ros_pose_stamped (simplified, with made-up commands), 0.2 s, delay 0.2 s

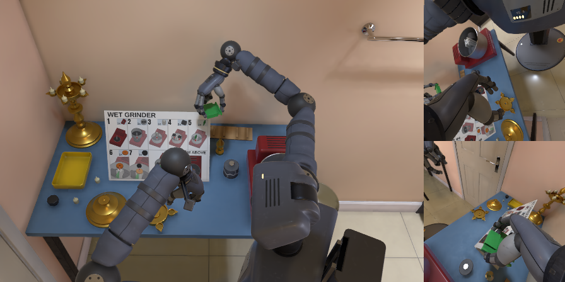R 438 -460 318, -31 24 -92, 72 69 -7, 51, tips 15 12 124, 23 79 125, 6 78 125, -10 42 56, -22 42 51. L 362 -57 338, 45 16 -88, 60 68 43, 44, tips 15 -18 124, 24 -76 125, 6 -77 125, -10 -41 66, -22 -39 59. Base. Camera 59 448 1254, 26 -62 -75, -91 -41 3
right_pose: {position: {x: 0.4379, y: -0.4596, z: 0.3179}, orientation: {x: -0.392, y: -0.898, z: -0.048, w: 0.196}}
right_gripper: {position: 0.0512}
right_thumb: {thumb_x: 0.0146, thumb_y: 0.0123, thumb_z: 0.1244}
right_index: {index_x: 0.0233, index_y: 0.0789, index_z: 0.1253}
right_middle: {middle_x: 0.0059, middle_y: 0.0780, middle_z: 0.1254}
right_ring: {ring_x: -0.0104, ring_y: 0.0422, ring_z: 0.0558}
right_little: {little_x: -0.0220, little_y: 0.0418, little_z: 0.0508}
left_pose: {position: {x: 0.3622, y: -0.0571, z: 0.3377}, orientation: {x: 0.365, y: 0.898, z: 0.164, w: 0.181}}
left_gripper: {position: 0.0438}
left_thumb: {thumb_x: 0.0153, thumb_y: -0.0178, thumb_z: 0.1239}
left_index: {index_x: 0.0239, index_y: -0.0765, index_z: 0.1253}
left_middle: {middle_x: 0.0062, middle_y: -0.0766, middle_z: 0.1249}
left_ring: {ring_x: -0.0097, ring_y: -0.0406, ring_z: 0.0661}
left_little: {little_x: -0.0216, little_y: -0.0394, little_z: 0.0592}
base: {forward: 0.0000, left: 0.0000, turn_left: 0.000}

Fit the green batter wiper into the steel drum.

right_pose: {position: {x: 0.3951, y: -0.3641, z: 0.3067}, orientation: {x: -0.308, y: -0.910, z: -0.030, w: 0.277}}
right_gripper: {position: 0.0366}
right_thumb: {thumb_x: 0.0167, thumb_y: 0.0353, thumb_z: 0.1209}
right_index: {index_x: 0.0225, index_y: 0.0672, index_z: 0.1242}
right_middle: {middle_x: 0.0055, middle_y: 0.0674, middle_z: 0.1230}
right_ring: {ring_x: -0.0106, ring_y: 0.0425, ring_z: 0.0556}
right_little: {little_x: -0.0213, little_y: 0.0410, little_z: 0.0514}
left_pose: {position: {x: 0.3296, y: -0.0767, z: 0.3059}, orientation: {x: 0.473, y: 0.827, z: 0.171, w: 0.251}}
left_gripper: {position: 0.0439}
left_thumb: {thumb_x: 0.0154, thumb_y: -0.0177, thumb_z: 0.1239}
left_index: {index_x: 0.0239, index_y: -0.0767, index_z: 0.1253}
left_middle: {middle_x: 0.0061, middle_y: -0.0767, middle_z: 0.1249}
left_ring: {ring_x: -0.0097, ring_y: -0.0406, ring_z: 0.0662}
left_little: {little_x: -0.0213, little_y: -0.0395, little_z: 0.0585}
